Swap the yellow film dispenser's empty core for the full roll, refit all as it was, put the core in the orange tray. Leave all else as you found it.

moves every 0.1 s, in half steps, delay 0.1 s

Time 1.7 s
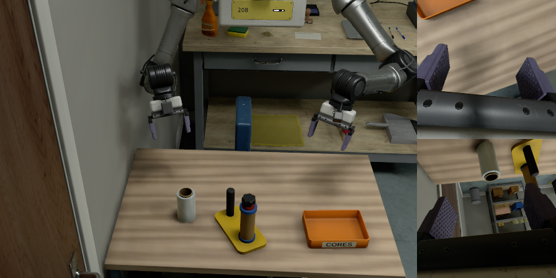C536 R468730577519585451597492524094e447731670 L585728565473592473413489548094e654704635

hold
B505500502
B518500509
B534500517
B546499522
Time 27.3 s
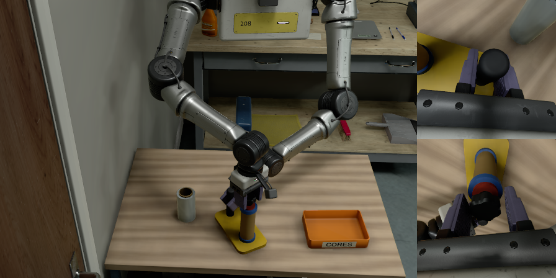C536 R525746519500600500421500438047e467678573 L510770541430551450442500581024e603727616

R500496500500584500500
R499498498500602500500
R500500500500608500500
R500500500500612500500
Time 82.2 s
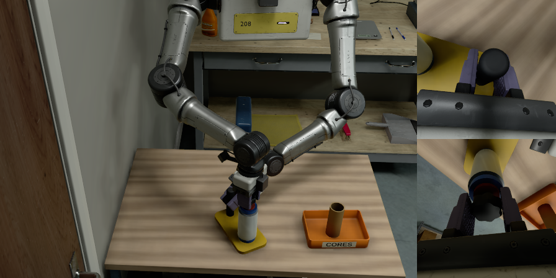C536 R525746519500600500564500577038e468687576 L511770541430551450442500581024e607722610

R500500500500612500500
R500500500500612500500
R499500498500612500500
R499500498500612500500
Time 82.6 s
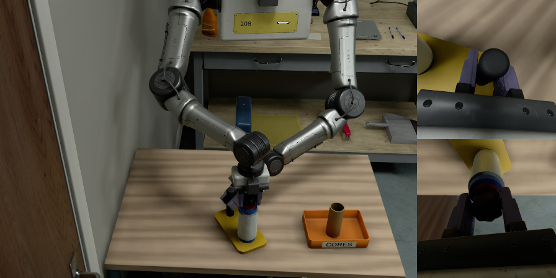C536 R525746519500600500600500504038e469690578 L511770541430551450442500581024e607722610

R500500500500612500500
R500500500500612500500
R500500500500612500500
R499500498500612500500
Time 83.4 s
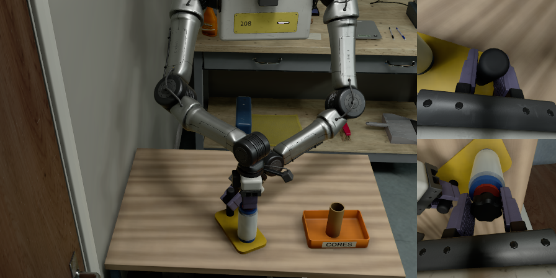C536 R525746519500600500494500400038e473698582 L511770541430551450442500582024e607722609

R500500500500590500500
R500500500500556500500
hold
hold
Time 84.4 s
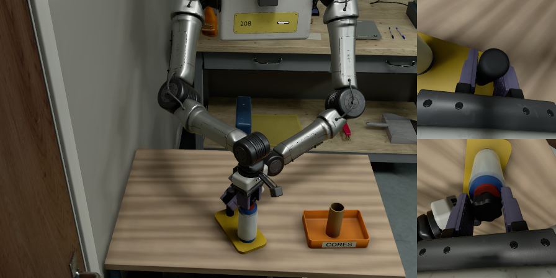C536 R525746519500600500436500424047e475701584 L511770541430551450442500581024e607722610

hold
R499500498500494500500
R499500498500462500500
R500498500500426500500
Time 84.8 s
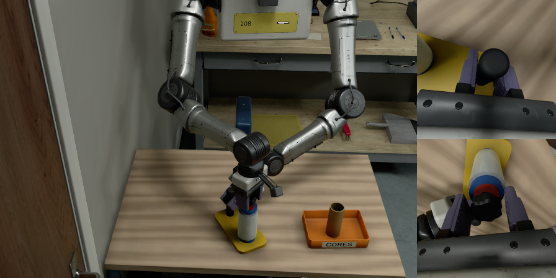C536 R525746519500600500437500422048e475701584 L511770541430551450442500582024e607722610

R500498500500402500500
R500500500500392500500
R500500500500388500500
R500500500500388500500
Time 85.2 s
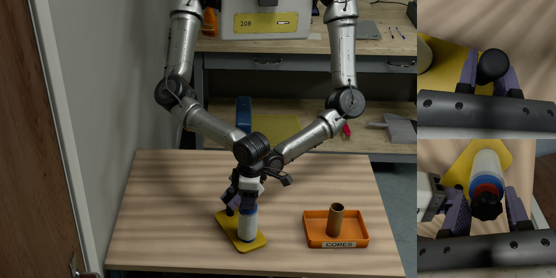C536 R525746519500600500498500400048e472698581 L511770541430551450442500581024e607722610

R502500499500388500500
R500500500500388500500
R500498500500388500500
R500500500500388500500
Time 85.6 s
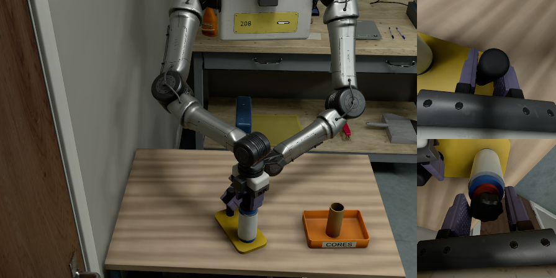C536 R525746519500600500573500431048e470693579 L511770541430551450442500582024e607722610

R500500500500388500500
R500500500500388500500
R499498498500388500500
R500500500500388500500e497490495
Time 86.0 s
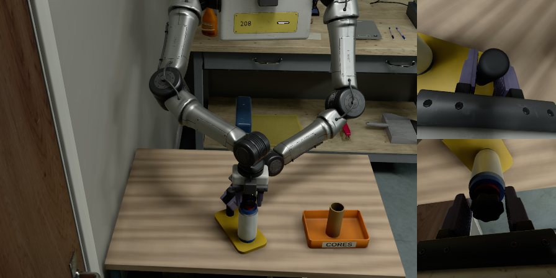C536 R525746519500600500600501508048e469689577 L511770541430551450442500581024e607722610

R500500500502388499500
R500500500502388499500
R499498498500388500500
R500500500500388500500
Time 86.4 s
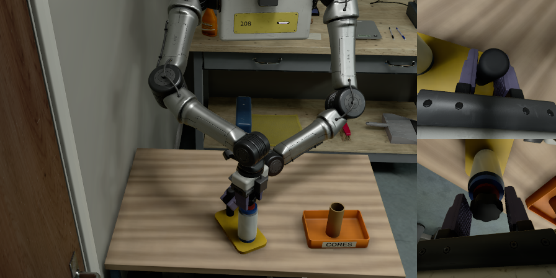C536 R525746519500600500561500579048e468686576 L511770541430551450442500581024e607722610

R500500500500388500500
R500500500500388500500
R499498498500388500500
R502500499500388500500
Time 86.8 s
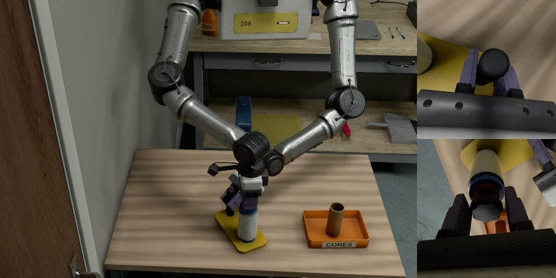C536 R525746519500600500483500598048e468683575 L511770541430551450442500581024e607722610

R500500500500388500500
R500500500500388500500
R499500498500388500500
R500500500500388500500
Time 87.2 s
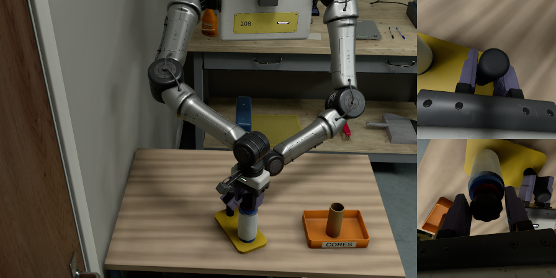C536 R525746519500600499410500544048e467680573 L511770541430551450442500581024e607722610

R500498500500388500500
R500500500500388500486
R502500499500396500500
R502500499501410502500
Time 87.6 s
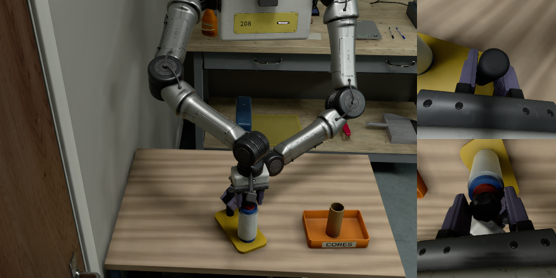C536 R525746519500600499404500473048e467678573 L511770541430551450442500581024e607722610

R500498500501444502500
hold
R499500498500498500492
R499500498500508500500
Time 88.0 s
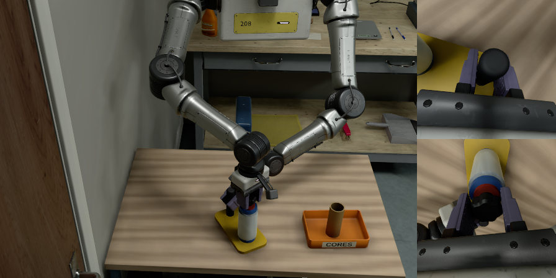C536 R525746519500600500424500435038e468677572 L511770541430551450442500581024e607722610

R499500498500540500500
R497500500500576500504
R497500500500598500500e497518507
R499500498500608500500
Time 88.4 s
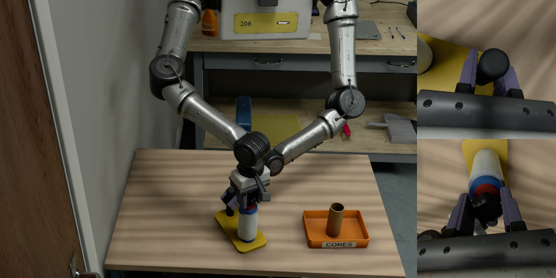C536 R525746519500600500409500459038e468677572 L511770541430551450442500581024e607722610

R500500500500612500500
R500500500500612500500
R500500500500612500500
R500500500500612500500
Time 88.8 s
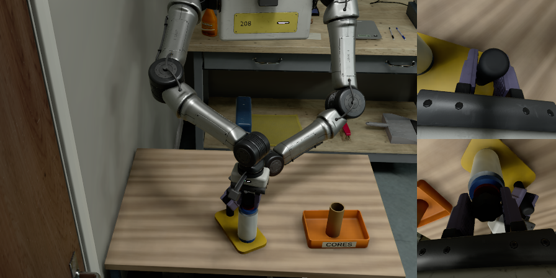C536 R525746519500600500408500538038e468681574 L511770541430551450442500582024e607722610

R500500500500612500500
R500500500500612500500
R499500498500612500500
R499500498500612500500
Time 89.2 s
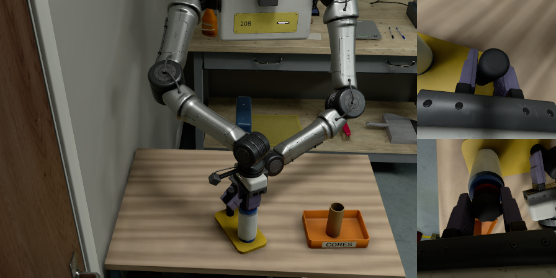C536 R525747519500600500466500594038e468683575 L511770541430551450442500581024e607722610

R499500498500612500500
R499500498500612500500
R499500498500612500500
R499500498500612500500
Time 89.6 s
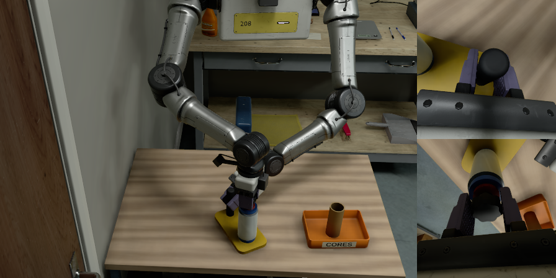C536 R525747519500600500547500588038e468686576 L511770541430551450442500582024e607722609

R499500498500612500500
R499500498500612500500
R499500498500612500500e507524510
R499500498500612500500
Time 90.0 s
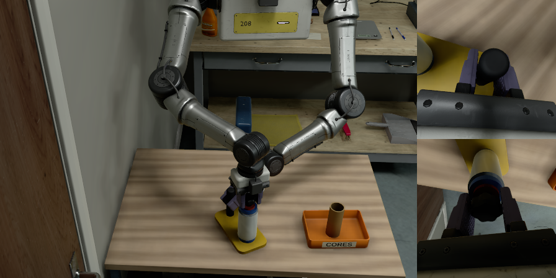C536 R525747519500600500597500525038e468689577 L511770541430551450442500582024e607722610

R499500498500612500500
R499500498500614500500
R500500500500612500500
R500500500500612500500
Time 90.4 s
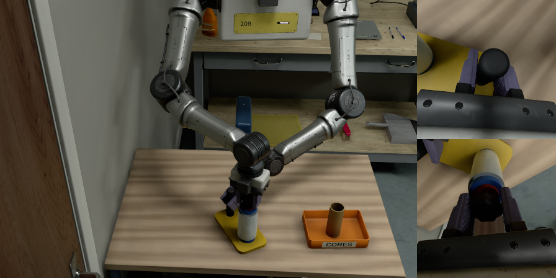C536 R525747519500600500577500436038e470694579 L511770541430551450442500582024e607722609

R500500500500612500500
R500500500500612500500
R500500500500612500500
R500500500500612500500
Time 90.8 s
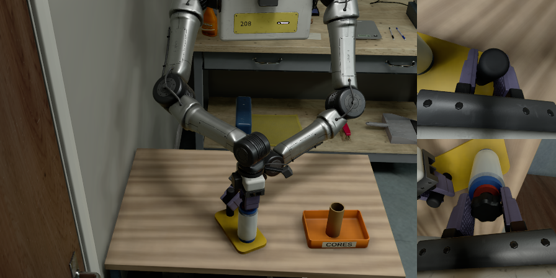C536 R525747519500600500515500401038e472697581 L511770541430551450442500582024e607722609

R500500500500606500500
R500500500500590500500
R500500500500556500500
hold
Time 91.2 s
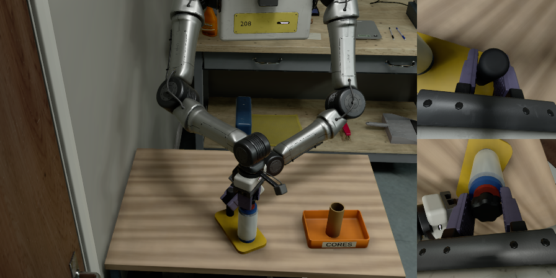C536 R525747519499600500443500418038e474701583 L511770541430551450442500582024e607722609

hold
hold
R500500500500500500510
R500500500500500500509
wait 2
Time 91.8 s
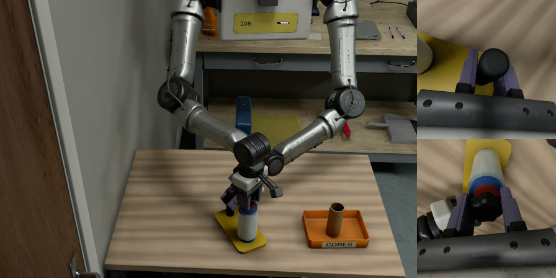C536 R525747519500600500435500424038e475701583 L511770541430551450442500581024e607722610

hold
hold
R500500500500478500500
R500500500500442500500
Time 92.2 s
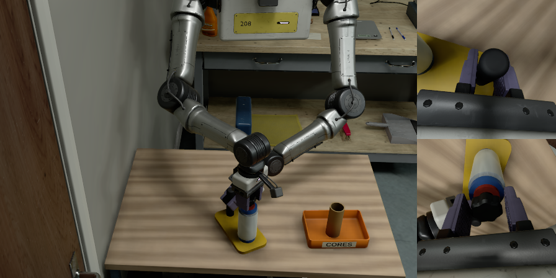C536 R525747519500600500437500422047e475701583 L511770541430551450442500581024e607722610

R499498498500412500500
R499498498500396500500
R500498500502390499500
R500500500502388499500
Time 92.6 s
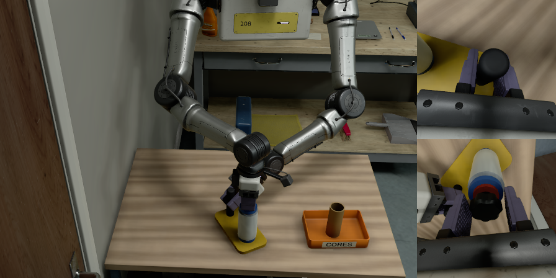C536 R525747519500600500498500400047e472698581 L511770541430551450442500581024e607722610

R500500500500388500500
R500500500500388500500
R500498500500388500500
R499500498500390500500
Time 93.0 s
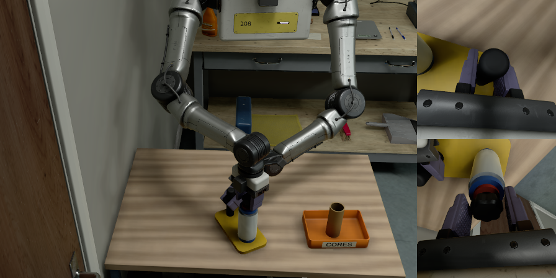C536 R525747519500600500573500431047e470693579 L511770541430551450442500581024e607722610

R500500500500388500500
R500500500500388500500
R500498500500388500500e497490495
R500500500500388500500
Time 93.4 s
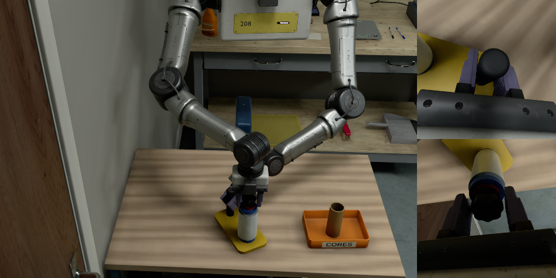C536 R525747519499600500600501508047e469689577 L511770541430551450442500581024e607722610

R500500500502388499500
R499498498500388500500
R499500498500388500500
R500500500500388500500
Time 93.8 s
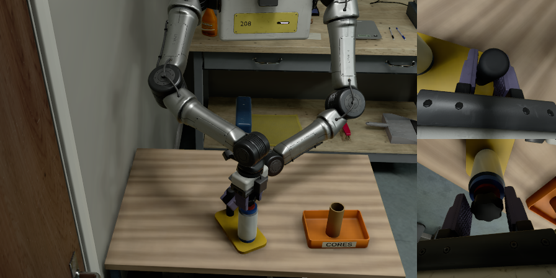C536 R525747519500600500561500579047e468687576 L511770541430551450442500581024e607722610

R502500499500388500500
R500500500500388500500
R500500500500388500500
R499498498500388500500
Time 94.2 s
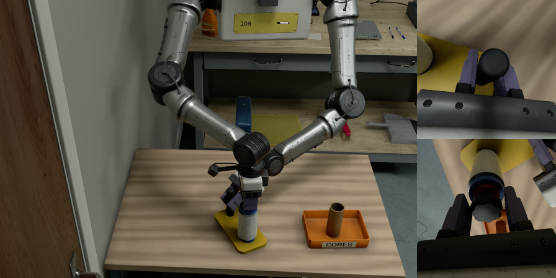C536 R525747519500600500483500599047e468684575 L511770541430551450442500581024e607722610

R500500500500388500500
R502500499500388500500
R502500499500388500500
R500498500501388502500
